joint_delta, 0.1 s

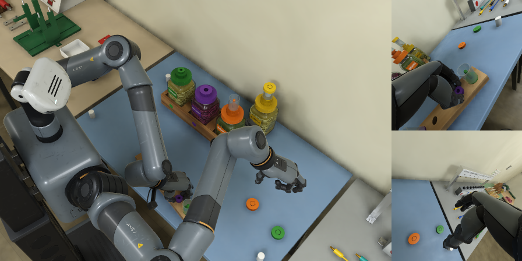R joints 131 113 -121 129 71 -85 82, 499 -420 250, -1 -1 -100, 71 -70 0, 85, tips 17 -4 124, 28 97 125, 6 98 124, -13 40 66. L joints 122 5 -94 101 -107 68 -66, 308 -212 42, 1 -1 -100, -97 25 -1, 19, tips 17 -28 123, 25 -64 125, 6 -63 124, -13 -40 66. Torso joints 550. Base. Camera -1 -706 1207, 35 47 -81, 81 -58 1

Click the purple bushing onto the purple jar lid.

Rt500500500i500499500m500500500r500500499 L502503502501503501497485t501495499i500501499m500503499r500500498 B500500500
